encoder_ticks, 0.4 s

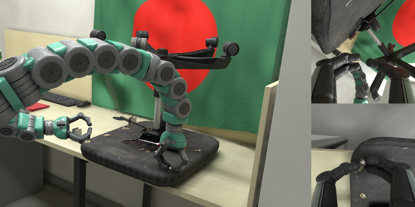R joints 24 20 6 12 -6 24 -118, 657 -585 67, 0 0 -100, 6 100 0, 12, tips 0 -15 129, 12 14 131, -12 14 130. L joints -9 17 -30 29 6 -30 -101, 680 -235 152, 58 -82 1, 58 42 70, 11, tips 0 15 130, 12 -13 131, -12 -14 131. Camera -406 -931 591, 90 36 -25, 39 -92 7
2321,2273,2112,2186,1979,2320,701,12,0,-15,129,12,14,131,-12,14,130,1944,2238,1711,2382,2113,1703,903,11,0,15,130,12,-13,131,-12,-14,131

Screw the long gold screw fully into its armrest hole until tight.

2333,2271,2102,2190,1987,2317,241,6,0,-15,130,12,9,131,-12,7,130,1944,2238,1711,2382,2113,1703,903,11,0,15,130,12,-14,131,-12,-14,131
